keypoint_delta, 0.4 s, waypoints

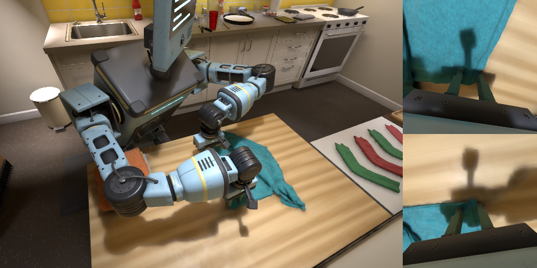R 135 633 347, 0 100 0, -88 0 -47, 33. L 48 632 551, -1 100 0, -89 -1 -46, 33. Base. Camera 648, 3 68 73, 100 -4 0

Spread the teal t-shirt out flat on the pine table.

R500503500496500498504500503 L501504500503499502495499498 B500500500
